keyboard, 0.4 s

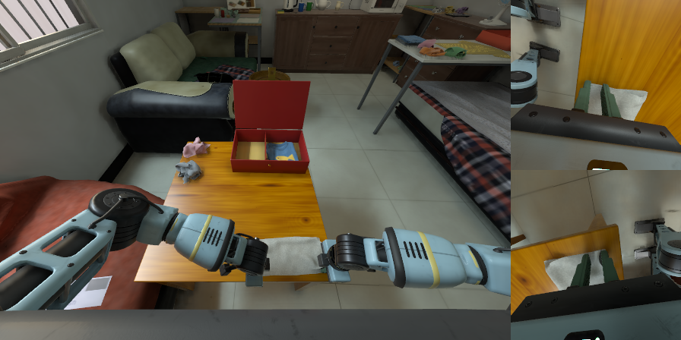R 240 673 127, -2 100 4, -1 4 -100, 21. L 2 673 116, 5 100 4, 1 -4 100, 20. Base. Head 0 50. Camera 1227, 0 77 64, 100 0 0

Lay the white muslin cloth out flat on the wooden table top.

R> d1 i2 L> s1 i2
